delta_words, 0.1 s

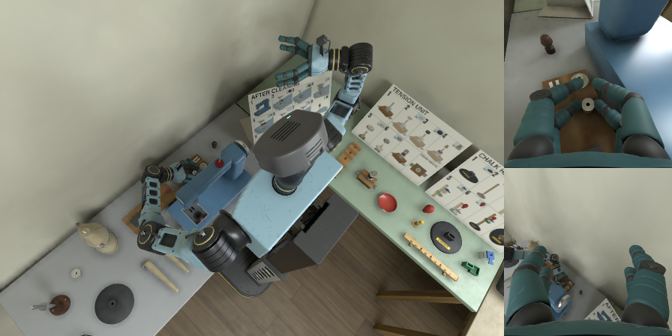R 167 675 629, -95 28 12, 9 -10 99, 112, tips 19 -66 131, 19 66 131, -19 66 131, -19 -66 131. L -107 1254 499, 73 58 37, 45 0 -89, 11, tips 19 13 130, 19 -14 130, -19 -16 130, -19 16 131. Base. Camera 1290, 11 92 38, 99 -12 0

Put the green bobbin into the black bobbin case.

R right 0 tipaway 0 L up 6 away 1 tipaway 0 close 11t500484493i500523488m500525488r500473487
